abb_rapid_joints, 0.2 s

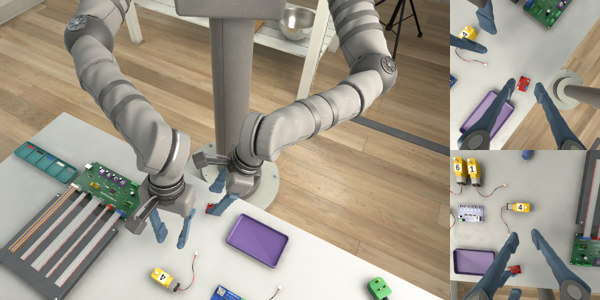R joints 77 9 -83 55 -142 96 28, 702 -63 67, 20 -4 -98, -18 -98 0, 30. L joints 61 22 -66 81 -135 94 -62, 592 21 53, 4 -37 -93, -100 -10 -1, 45. Camera 957 89 724, -61 -8 -79, -11 99 -1
T_ROB_R: MoveAbsJ [77.3,9.0,-83.5,54.7,-141.7,96.1,28.0], vmax, fine, tool0;
T_ROB_R: g_MoveTo 29.9;
T_ROB_L: MoveAbsJ [61.2,22.3,-65.8,81.1,-134.8,94.1,-62.0], vmax, fine, tool0;
T_ROB_L: g_MoveTo 45.5;

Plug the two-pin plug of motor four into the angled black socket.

T_ROB_R: MoveAbsJ [76.7,-0.3,-82.9,40.5,-140.9,91.7,24.0], vmax, fine, tool0;
T_ROB_L: MoveAbsJ [46.5,27.3,-51.2,89.3,-131.6,79.9,-54.6], vmax, fine, tool0;
